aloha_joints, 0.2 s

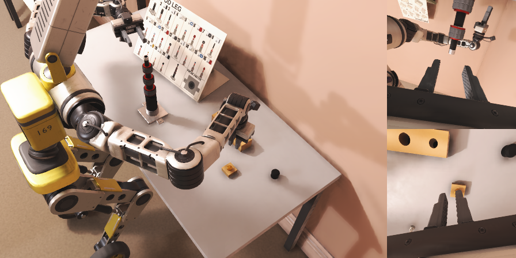R joints 119 68 -124 100 -82 77 8, 440 -371 125, 7 3 -100, 35 -94 0, 16. L joints 73 68 -76 115 -7 55 -89, 350 94 290, -19 -98 0, 98 -19 0, 40. Torso joints 270. Base. Camera -117 -929 1186, 35 51 -78, 82 -57 0
[1.268, 1.191, -1.327, 2.009, -0.128, 0.954, -1.559, 0.36, 2.074, 1.191, -2.172, 1.746, -1.423, 1.344, 0.132, 0.14, 0.270, 0.000, 0.000, 0.000]

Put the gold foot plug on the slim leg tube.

[1.265, 1.191, -1.328, 2.008, -0.128, 0.955, -1.563, 0.36, 1.931, 1.254, -2.130, 1.770, -1.507, 1.318, 0.094, 0.14, 0.271, 0.000, 0.000, 0.000]
